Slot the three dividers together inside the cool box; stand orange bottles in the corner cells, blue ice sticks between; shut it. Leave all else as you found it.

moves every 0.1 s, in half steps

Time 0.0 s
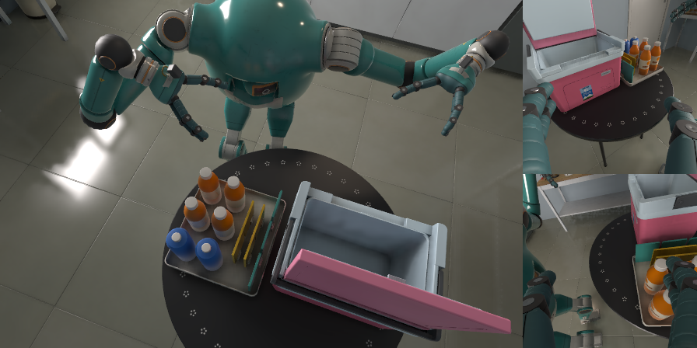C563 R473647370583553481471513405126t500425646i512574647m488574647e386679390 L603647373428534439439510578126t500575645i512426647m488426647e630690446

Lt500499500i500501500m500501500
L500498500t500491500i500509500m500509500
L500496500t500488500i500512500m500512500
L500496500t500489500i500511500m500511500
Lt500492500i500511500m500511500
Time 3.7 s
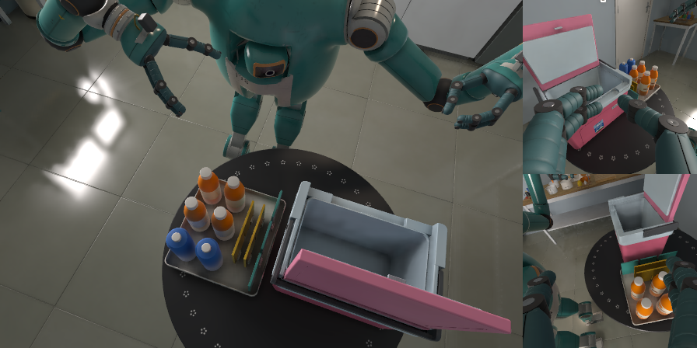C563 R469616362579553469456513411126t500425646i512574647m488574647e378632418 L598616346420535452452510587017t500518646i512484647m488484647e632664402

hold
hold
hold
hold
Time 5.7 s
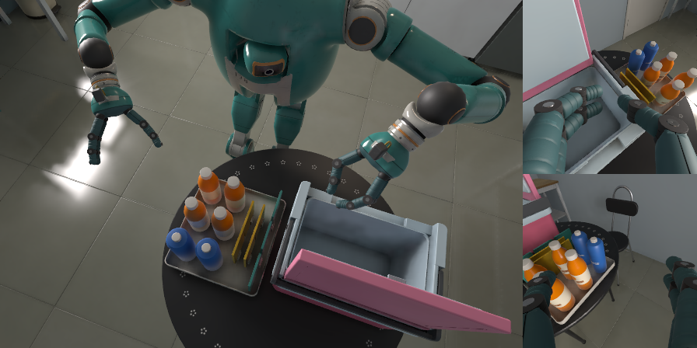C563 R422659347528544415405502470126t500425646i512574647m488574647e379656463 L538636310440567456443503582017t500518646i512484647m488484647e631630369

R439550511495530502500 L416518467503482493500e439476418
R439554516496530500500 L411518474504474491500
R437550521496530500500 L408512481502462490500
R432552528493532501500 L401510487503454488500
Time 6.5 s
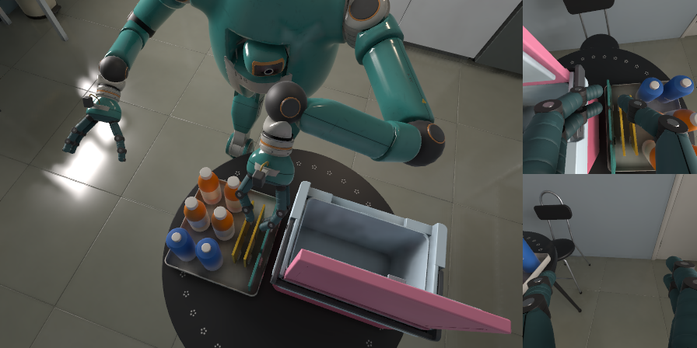C563 R391681360482536409402500519126t500425646i512574647m488574647e404678486 L500646301484577438408512538017t500518646i512484647m488484647e580627335

R459532531496524500500 L484556480503486497500e476496494
R475516518497514501500 L493532486503496499500
R488508508 L496516494
R497504503500502500500
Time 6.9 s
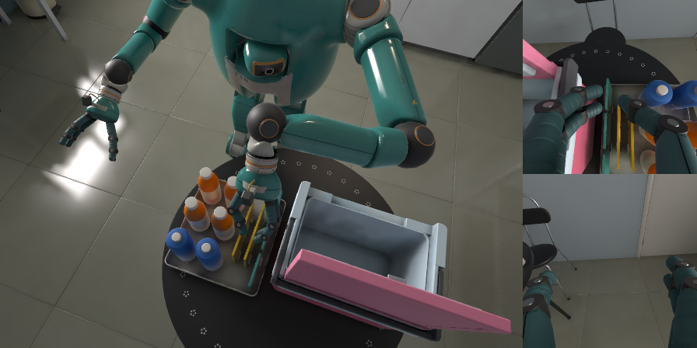C563 R384686365471534411405500531126t500425646i512574647m488574647e412681489 L497655298489578439406512533017t500518646i512484647m488484647e576627334

hold
L503500499
hold
hold
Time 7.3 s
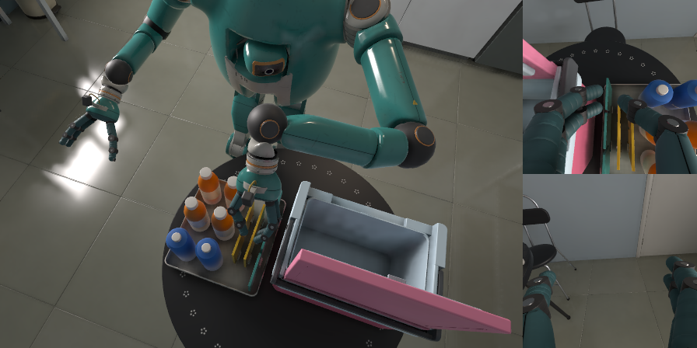C563 R384686365471534411405500531126t500425646i512574647m488574647e413682489 L497655297489578439406512533017t500518646i512484647m488484647e577627334

L499512493501500498500
L496528483502500496500
L494548474501498492500
L494564463503498488500
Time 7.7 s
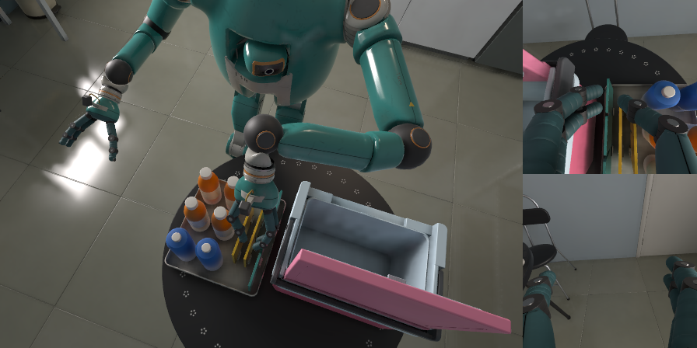C563 R384686365471534411405500531126t500425646i512574647m488574647e413682489 L497661294492579439407515532017t500518646i512484647m488484647e575629334

L492574458504498486500
L493576456504498486500
L497572462504500491500
L502566468505500493500
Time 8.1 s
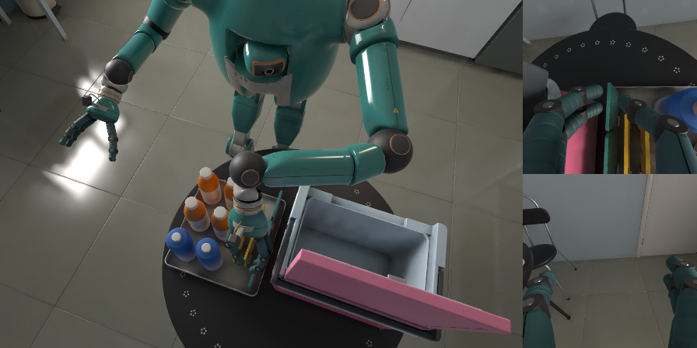C563 R384686365471534411405500531126t500425646i512574647m488574647e413682489 L495677285500581442408523532017t500518646i512484647m488484647e568634335

L507558477506498496500
L509550484507498499500
L506542490506500502500
L504534495504500506500
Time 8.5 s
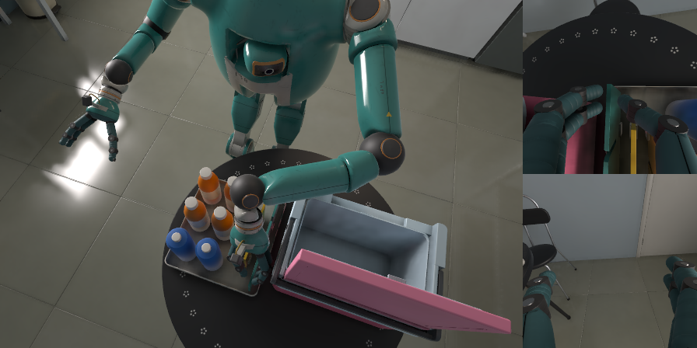C563 R384686365471534411405500531126t500425646i512574647m488574647e413682489 L497689281502584446408523532017t500518646i512484647m488484647e567638336

L505530498503500508500
L503526499501500507500
L502516501500500504500
hold
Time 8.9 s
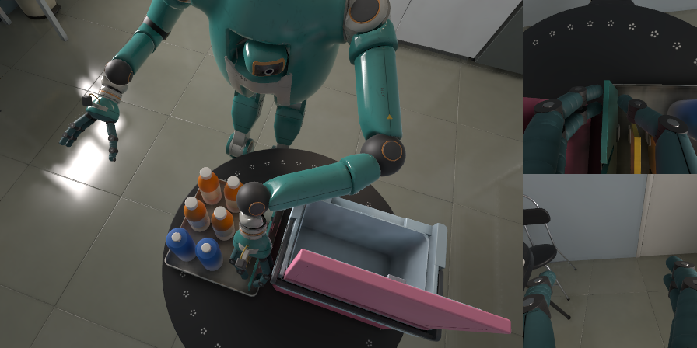C563 R384686365471534411405500531126t500425646i512574647m488574647e413682489 L497694281498585447407518532017t500518646i512484647m488484647e569641337

L500500500
hold
Lt500498500i500502500m500502500
Lt500495500i500506500m500506500
Lt500495500
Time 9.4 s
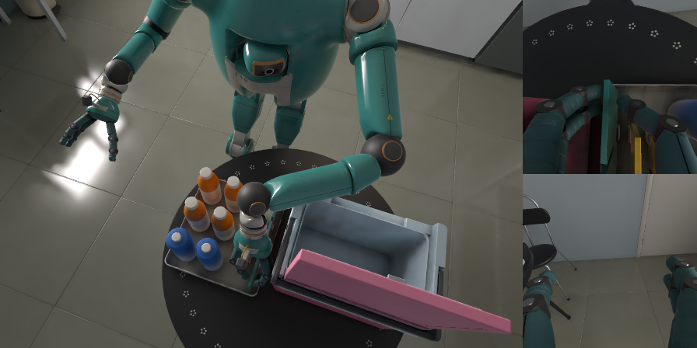C563 R384686365471534411405500531126t500425646i512574647m488574647e413682489 L497695281498585447407518532013t500516646i512485647m488485647e569641337

Lt500495500i500506500m500506500
Lt500495500i500506500m500506500
Lt500495500i500506500m500506500
Lt500498499i500503499m500502499
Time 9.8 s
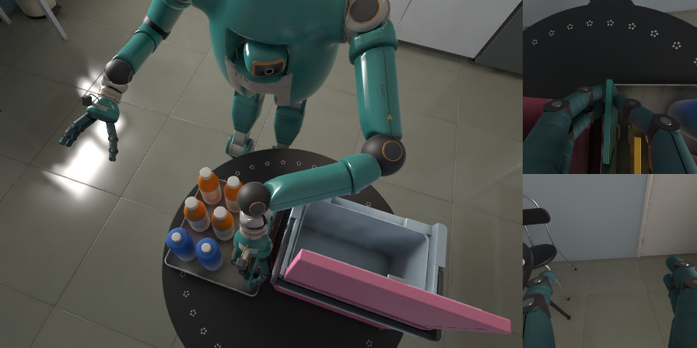C563 R384686365471534411405500531126t500425646i512574647m488574647e413682489 L497694281498585447407518532003t500511646i512490648m488492647e569641337

Lt500488494i500510495m500508496
Lt500479488i500516491m500515492
Lt500475485i500520489m500518490
Lt500476486i500519490m500517491
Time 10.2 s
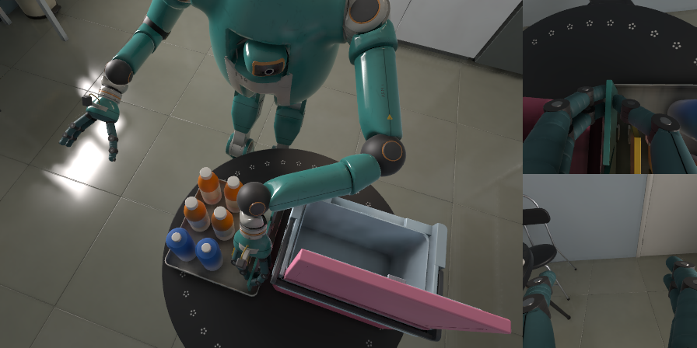C563 R384686365471534411405500531126t500425646i512574647m488574647e413682489 L497694281498585447407518532000t500510645i512492647m488493646e569641337

L500488500i500520490m500517491
L498472499
L493454501
L489444506501500498500
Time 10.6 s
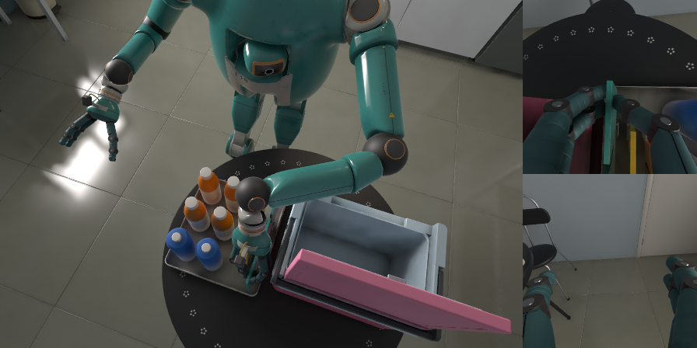C563 R384686365471534411405500531126t500425646i512574647m488574647e413682489 L496687281498585447407518532000t500510645i512492646m488493646e569639336

L489430506
L491418507
L496410509
L500408511502500501500
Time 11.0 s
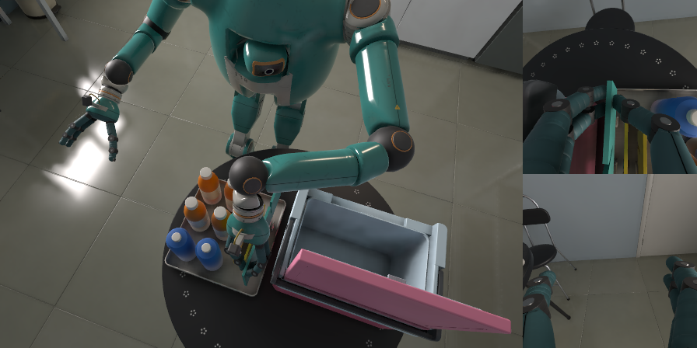C563 R384686365471534411405500531126t500425646i512574647m488574647e413682489 L495669283498585447407518532000t500510645i512492646m488493646e568630334

L503404514e503460493
L506402518501500503500
L510400524502500505500
L511394526504500506500
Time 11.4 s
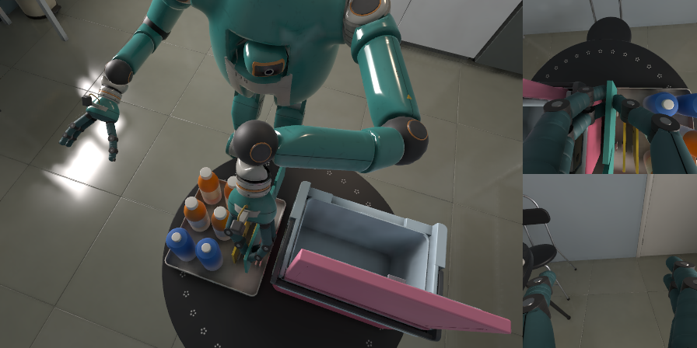C563 R384686365471534411405500531126t500425646i512574647m488574647e412682489 L497647287495585448407515533000t500510645i512492646m488493646e569620332

L513402527504500506500e513438501
L513406527502500505500e516428504
L512426522e515434506
L506452516503498503500e511454505
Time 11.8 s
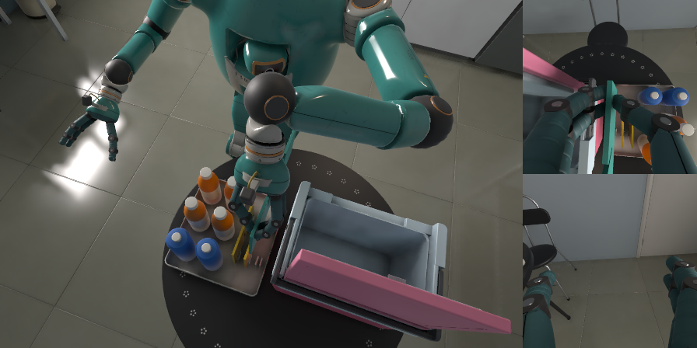C563 R384686365471534411405500531126t500425646i512574647m488574647e413682489 L499629293493586449406512533000t500510645i512492646m488493646e573606333

L503476508
hold
hold
hold
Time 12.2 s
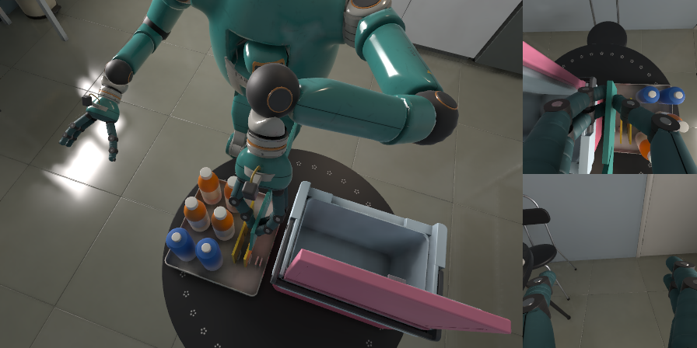C563 R384686365471534411405500531126t500425646i512574647m488574647e412682489 L500627293492586449406510532000t500510645i512492646m488493646e573604333

L507500503501512498500
L518498510501526498500
L530500517502540496500
L537500520504552495500
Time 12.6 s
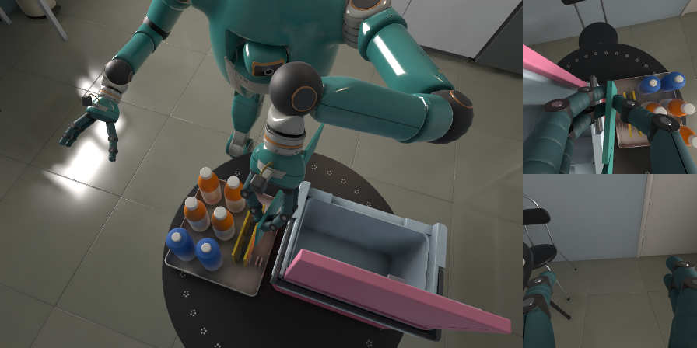C563 R384686365471534411405500531126t500425646i512574647m488574647e412682489 L504627296483586453416512553000t500510645i512492646m488493646e581604335

L542500520503558497500
L542500518502560496500
L545502512502560496500
L548502509503562499500
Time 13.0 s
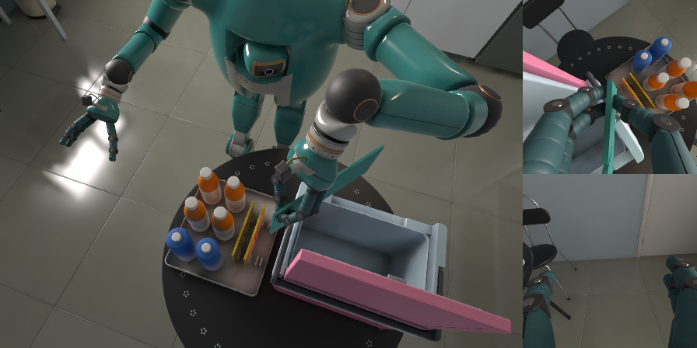C563 R384686365471534411405500531126t500425646i512574647m488574647e412682489 L513627300466587465448513585000t500510645i512492646m488493646e596607340

L550504504503562499500
L552506500501562498500
L549512497500562500500
L547518496500562500500
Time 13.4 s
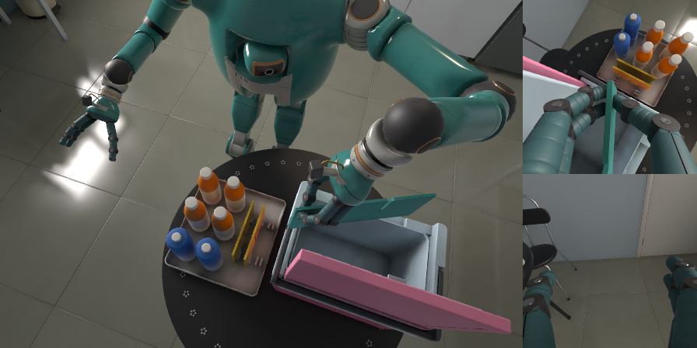C563 R384686365471534411405500531126t500425646i512574647m488574647e412682489 L524629300454587484492513599000t500510645i512492646m488493646e607610345

L544528493498560499500
L538536492498556499500
L527532492501542498500
L518524494501528498500
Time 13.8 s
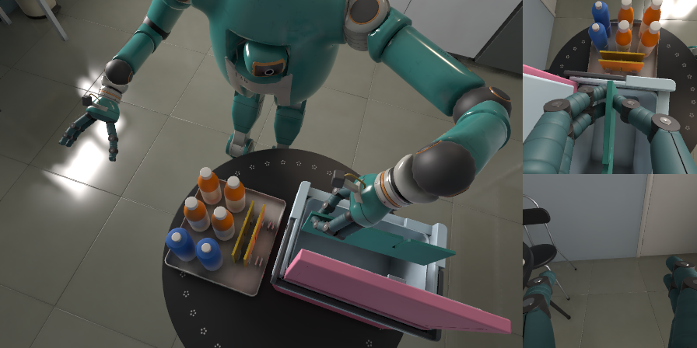C563 R384686365471534411405500531126t500425646i512574647m488574647e412682489 L531636298451587502527514595000t500510645i512492646m488493646e609614346

L509514499499514497500
hold
L500498500
hold
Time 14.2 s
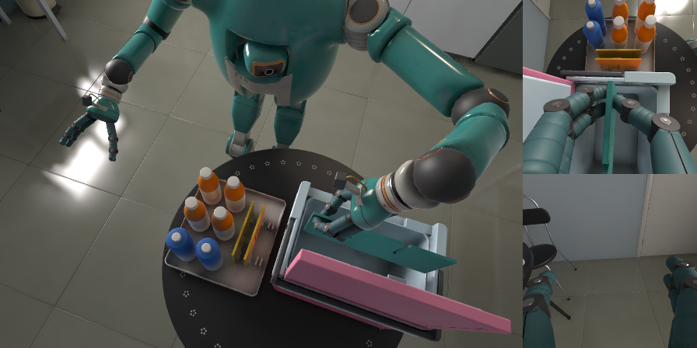C563 R384686365471534411405500531126t500425646i512574647m488574647e412682489 L532637298452588503531514594000t500510645i512492646m488493646e609615346

L500504500
L500522500
L501544498
L501576498
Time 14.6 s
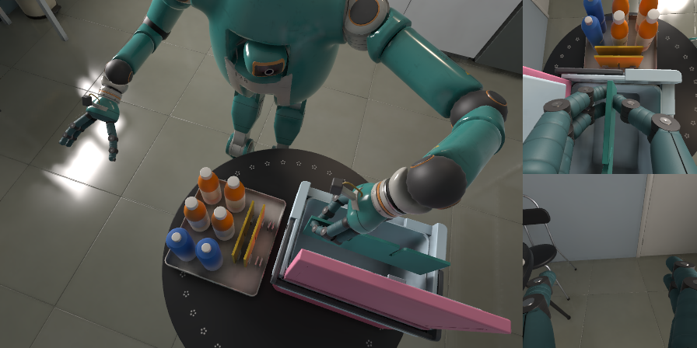C563 R384686365471534411405500531126t500425646i512574647m488574647e412682489 L532644298452588503531514594000t500510645i512492646m488493646e609617346

L498600499
L498610499
L500612500498498499500
L500612500
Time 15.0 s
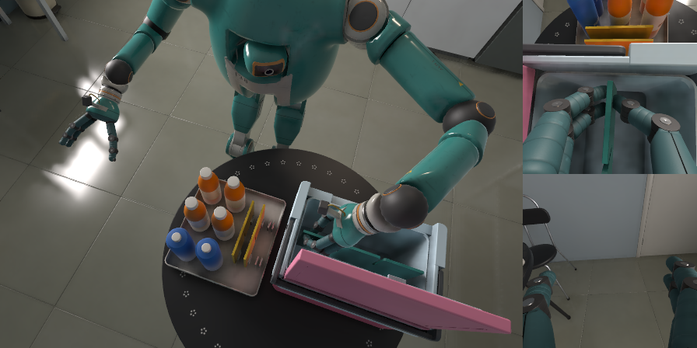C563 R384686365471534411405500531126t500425646i512574647m488574647e412682489 L532668298452588502530514594000t500510645i512492646m488493646e612627349

L501606498
L501588498
L500562500
L499542502
